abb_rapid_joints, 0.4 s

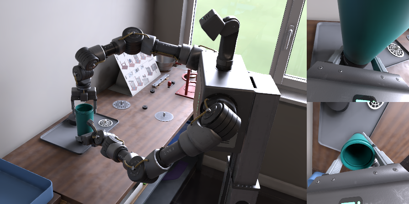R joints 102 9 -118 60 -72 23 37, 645 -164 175, 0 1 -100, -96 -26 0, 88. L joints 39 -4 -58 61 -8 -22 -148, 646 -167 32, 63 -66 -42, -72 -69 0, 75. Torso joints 819. Base. Camera 251 1254 1034, 4 -88 -48, -99 -8 7
T_ROB_R: MoveAbsJ [101.7,8.5,-118.1,60.4,-72.1,23.2,37.4], vmax, fine, tool0;
T_ROB_R: g_MoveTo 88.4;
T_ROB_L: MoveAbsJ [38.6,-4.4,-57.6,61.4,-7.9,-21.9,-147.7], vmax, fine, tool0;
T_ROB_L: g_MoveTo 75.0;
Set_torso [819.3];
Set_base [0.0,0.0,0.0];

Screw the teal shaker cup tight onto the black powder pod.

T_ROB_R: MoveAbsJ [100.8,8.0,-117.3,58.1,-73.4,23.0,91.2], vmax, fine, tool0;
T_ROB_R: g_MoveTo 80.5;
T_ROB_L: MoveAbsJ [38.8,-4.6,-57.5,61.3,-8.1,-22.3,-147.6], vmax, fine, tool0;
T_ROB_L: g_MoveTo 67.0;
